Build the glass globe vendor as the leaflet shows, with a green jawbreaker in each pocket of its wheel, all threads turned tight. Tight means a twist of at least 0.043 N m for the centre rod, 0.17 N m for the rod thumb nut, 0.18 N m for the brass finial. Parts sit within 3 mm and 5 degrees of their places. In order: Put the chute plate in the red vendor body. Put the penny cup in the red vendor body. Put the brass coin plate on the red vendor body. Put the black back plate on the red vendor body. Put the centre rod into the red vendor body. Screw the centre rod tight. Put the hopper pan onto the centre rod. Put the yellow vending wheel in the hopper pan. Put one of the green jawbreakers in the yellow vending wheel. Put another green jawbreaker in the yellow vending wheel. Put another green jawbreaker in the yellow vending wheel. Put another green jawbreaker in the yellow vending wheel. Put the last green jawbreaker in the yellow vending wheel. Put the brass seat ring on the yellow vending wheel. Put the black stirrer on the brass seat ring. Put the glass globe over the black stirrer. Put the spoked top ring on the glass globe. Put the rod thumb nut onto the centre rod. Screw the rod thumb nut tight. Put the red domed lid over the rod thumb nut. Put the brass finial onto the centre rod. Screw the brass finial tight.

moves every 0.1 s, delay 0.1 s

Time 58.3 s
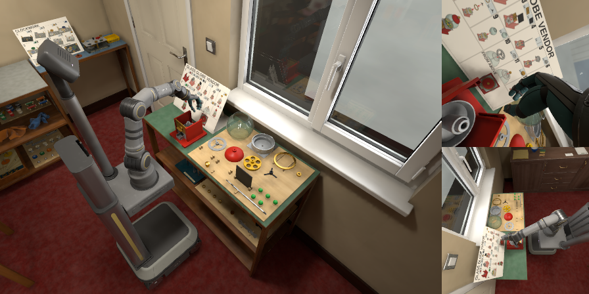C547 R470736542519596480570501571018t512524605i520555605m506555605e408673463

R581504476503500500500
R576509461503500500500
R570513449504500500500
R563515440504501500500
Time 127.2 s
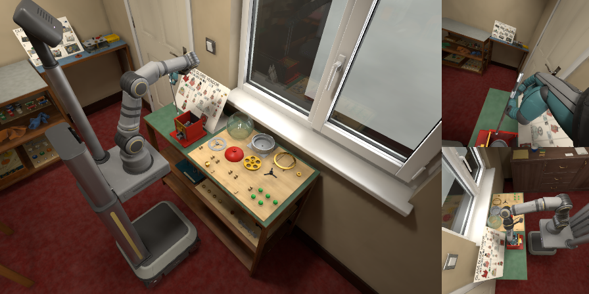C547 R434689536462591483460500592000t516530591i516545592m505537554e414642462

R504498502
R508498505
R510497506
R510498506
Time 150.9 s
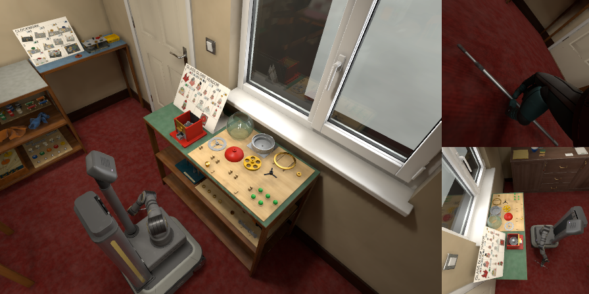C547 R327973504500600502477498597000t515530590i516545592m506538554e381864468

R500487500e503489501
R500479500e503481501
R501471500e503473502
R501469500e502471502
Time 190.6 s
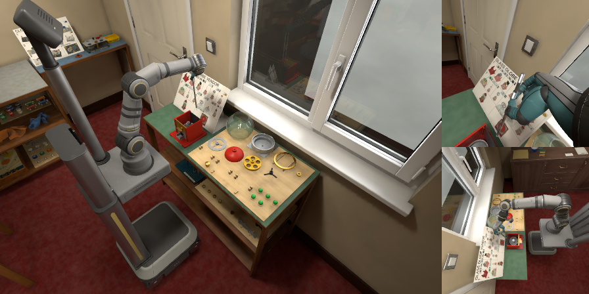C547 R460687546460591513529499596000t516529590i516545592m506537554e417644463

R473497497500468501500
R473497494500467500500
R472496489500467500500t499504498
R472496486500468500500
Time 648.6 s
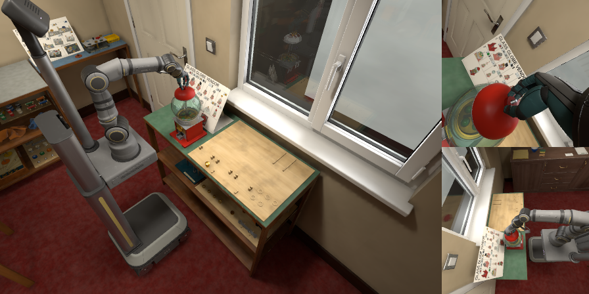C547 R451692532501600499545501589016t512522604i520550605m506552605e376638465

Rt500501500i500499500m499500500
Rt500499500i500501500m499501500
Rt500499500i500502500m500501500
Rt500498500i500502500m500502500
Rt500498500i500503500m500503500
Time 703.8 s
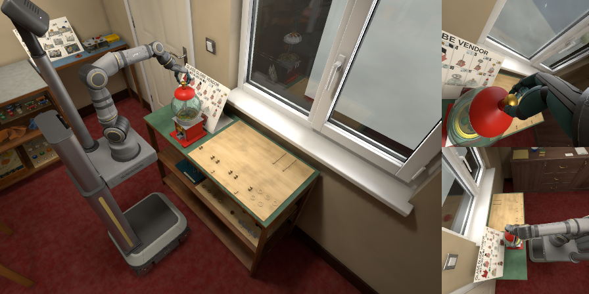C547 R451685532500600500600500496020t511523604i520555605m505556605e374638470

R502500500500540500500
R502500499500542500500
R502500499500542500500t508521493
R501500498499542500500
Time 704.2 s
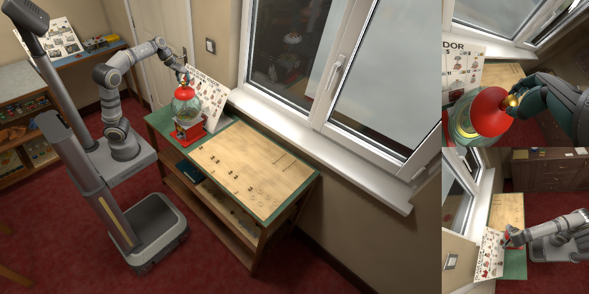C547 R451685532499600501587501450019t507524604i521554605m506557605e390639472

R501500498499542500500
R501500498499543500500t511521493m499488495
R501500498499541500500
R501501499499530499500t513522492
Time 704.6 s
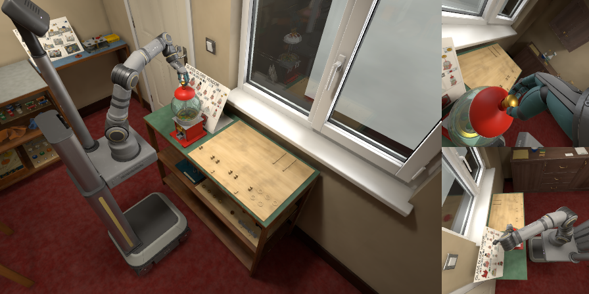C547 R451685532500600501560501420018t506524604i521554605m505556605e403645479

R501501500
R501500500500508500500t516522492i497491497m500490496
hold
hold
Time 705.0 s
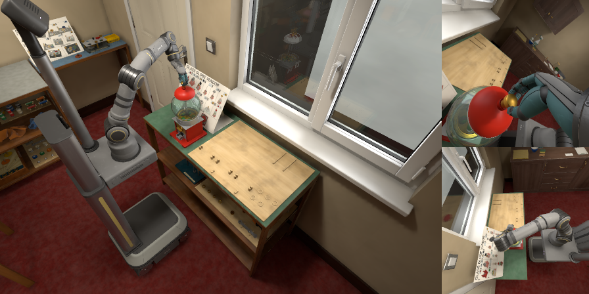C547 R451685532500600500548500412018t506524603i521555605m505555604e406647482

Rt517521492
Rt513516495i498492498m499493497
Rt505506499i499497499m500497499
Rt500499500i500501500m500501500
Rt500499500i500501500
Rt501498500i500502500m500502500
Rt501498500i500502500m500502500
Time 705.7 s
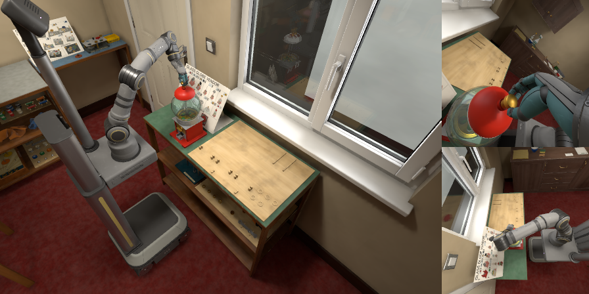C547 R451685532500600500547500412022t505522603i521557605m505557605e406647482

Rt502494500i500506500m500506500
Rt506493500m500507500
Rt506496501m500504501
hold
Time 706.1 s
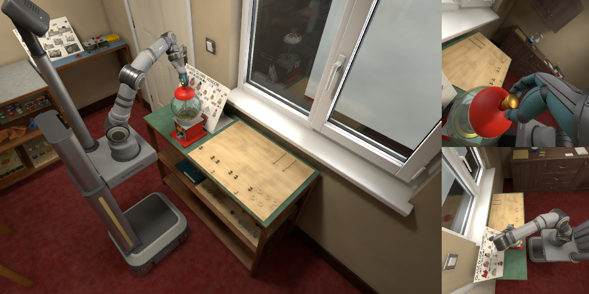C547 R451685532500600500547500412034t510516604i521562605m505563605e406647482

R501500500500496500500t503500501
R501500500500478500500
R500499500500458500500i499500500
R499499499500442500500
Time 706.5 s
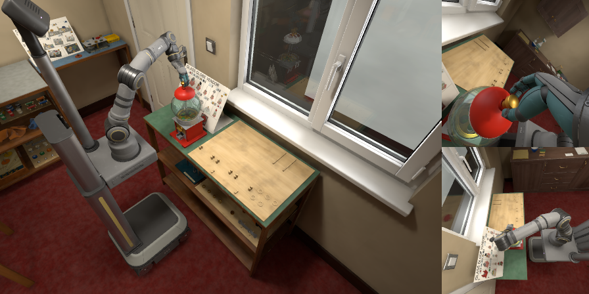C547 R451685532500600501563501422035t512516605i521562605m505563606e403644479

R498499499500434500500
R499501499500432500500
R500500500500434499500t500503500i500498501m500497500
R501499499501452498500t500506500i500496501m500494500
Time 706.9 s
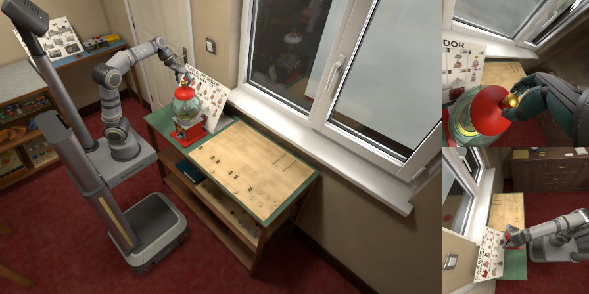C547 R450686532498600499600502491032t513517605i520562605m505561606e380638470

R503497499i500496500
Rt500505500i500494500
R502498500t500505500i500494500m500500499
Rt500500499i500494500
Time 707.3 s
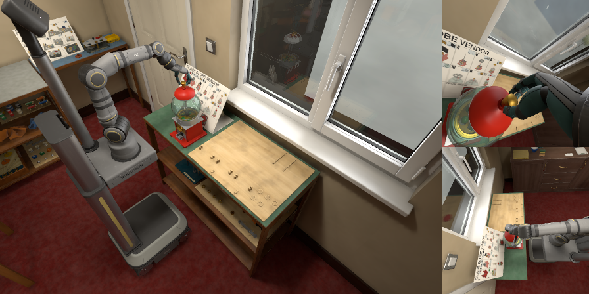C547 R451685532500600500600500507024t513521605i520557606m505558605e372638469

R501499500500499500500t500506499i500497499m500496499
Rt502517495i499492497m500491498
Rt502521494i498491497m500489497
Rm500491497
R501500500500502500500t502521493i499489497m499490497
R501500500500513500500
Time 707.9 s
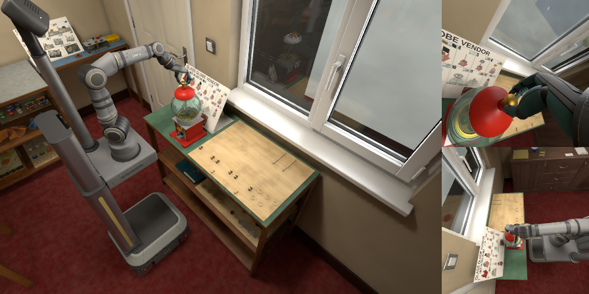C547 R451685532500600500600500507020t513523604i520556605m505556605e372638469

R501500500500525500500m499490496
R501500500500535500500
R502500500500540500500t504522492i497489496m500489495
R502500500500542500500t506521493m500489496
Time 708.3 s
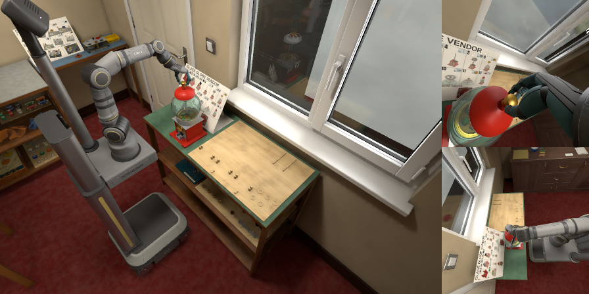C547 R451685532499600500598501482019t509524604i521555605m505556605e381638470

R502500499500542500500t509523492i497489496m500487495
R502500498500543499500t512526490i497488496m499485494
R501500498499543499500t514527489m499484493
R501500498499543500500
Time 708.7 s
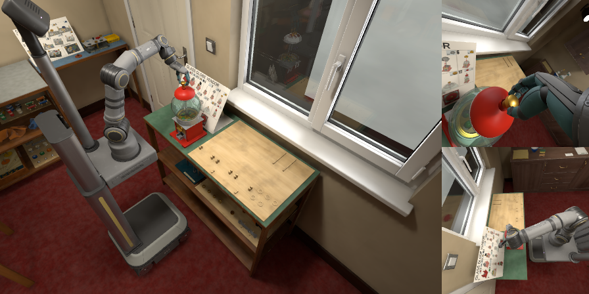C547 R451685532500600501577501436018t505524604i521553605m505556605e398642474

R501500499499541500500t516528489
R501500499499530500500
R500500499t519528489
R500500499500508500500
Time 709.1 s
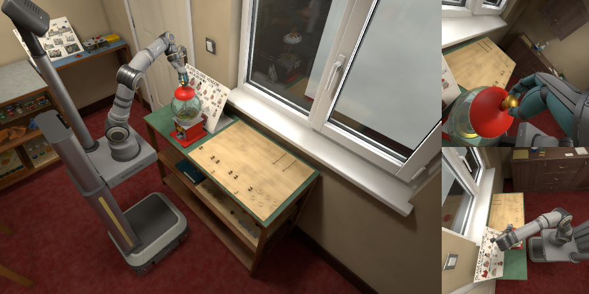C547 R451685532500600500551500414017t503524603i521553605m506556605e406646481

Rt520528488
hold
Rt522528487
Rt515522492i498491497m499488495
Rt506507499i499497499m499496499
Rt500499500i500501500m500501500
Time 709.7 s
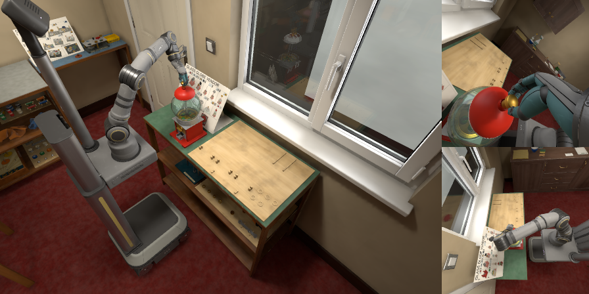C547 R451685532500600500548500412018t503524603i521553605m506556605e406647482

Rt500499500m500501500
Rt501499500i500502500m500502500
Rt501498500i500502500m500502500
Rt503494500i499506500m500505500
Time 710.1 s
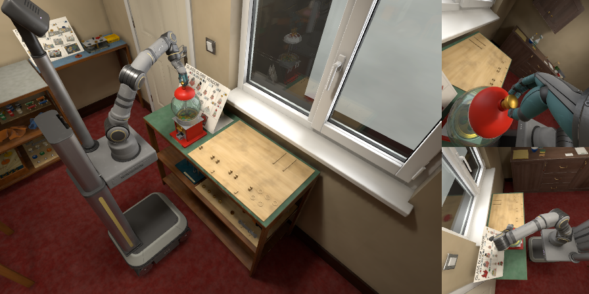C547 R451685532500600500547500412024t503521603i521556605m506559605e406647482

Rt507491501i499508500m500506500
Rt507494501i499506500m499504500
Rt506498501
hold
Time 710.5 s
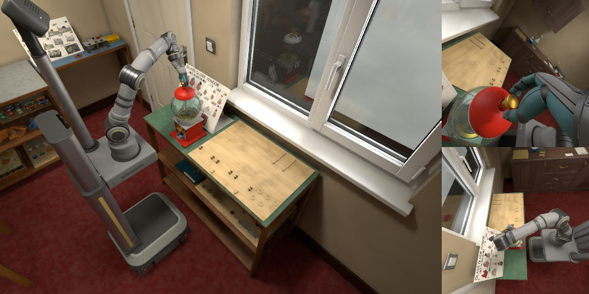C547 R451685532500600500547500412036t511515604i520563605m505564605e407647482

Rt502501500
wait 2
R500495500t501500500
R501490499
R504482495e493498503
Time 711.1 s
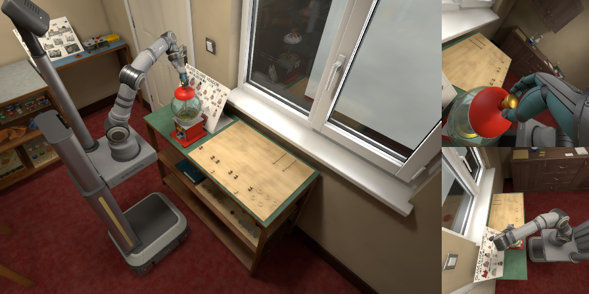C547 R451684532500600500547500412035t512515604i520563605m505564605e406647482

R509476489t500497500i500503500m500503500e488495502
R516475478t500491500i500509500m500508500e487493495
R522478467t500488500i500512500m500512500
R526483457m500509500
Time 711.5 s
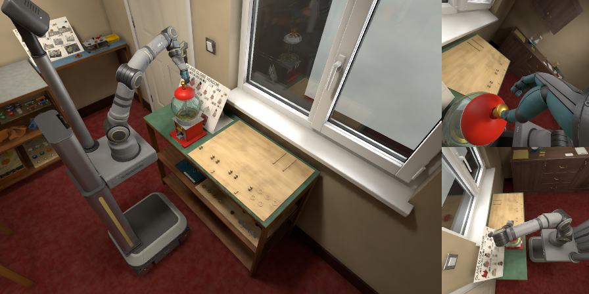C547 R455677527500600500547500412050t512508604i520571605m505571605e403645481

R525488450
R519493445
R513497442
R505500443
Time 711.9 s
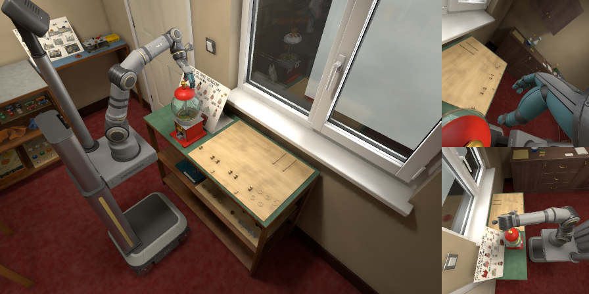C547 R462674510500600501547500412060t513503604i520575605m505575605e396641473

R500503445
R497504455
R496504467
R497503481
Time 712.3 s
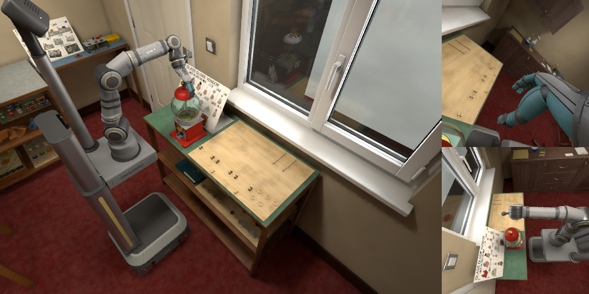C547 R461675495500600501547500412060t513503604i520575605m505575605e385638469

hold
hold
hold
hold
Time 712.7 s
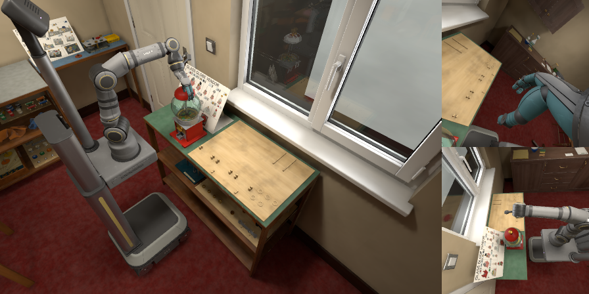C547 R461676493500600500547500412060t513503604i520575605m505575605e383638468

hold
hold
hold
R501500500
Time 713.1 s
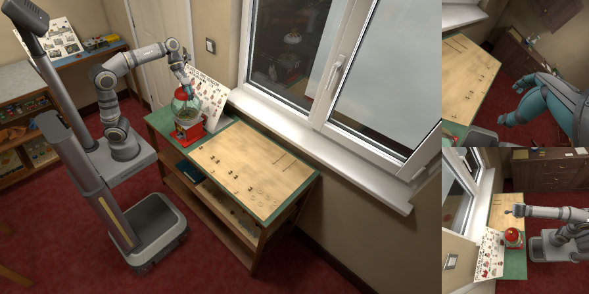C547 R461676493500600500547500412060t513503604i520575605m505575605e383638468

hold
hold
hold
hold
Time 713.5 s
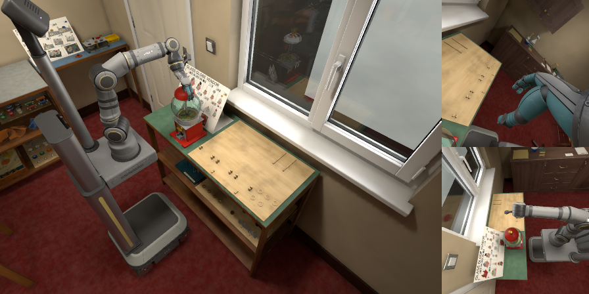C547 R461676493500600500547500412060t513503604i520575605m505575605e383638468

done
